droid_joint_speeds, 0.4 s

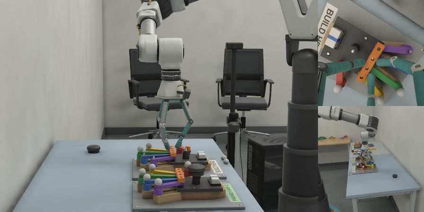R joints 68 44 -96 83 -105 67 -91, 512 -199 84, 0 0 -100, 71 -71 0, 25, tips 0 -19 200, 16 9 199, -16 10 199. Torso joints 530. Base. Camera 1692 800 458, -74 -66 -16, -66 75 0

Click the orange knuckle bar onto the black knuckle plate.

[0.00, 0.00, 0.00, 0.00, 0.00, 0.00, 0.00, 0.98, 0.000, 0.029, -0.008, -0.034, -0.018, -0.010, 0.032, -0.019, -0.010, 0.000, 0.000, 0.000, 0.000]
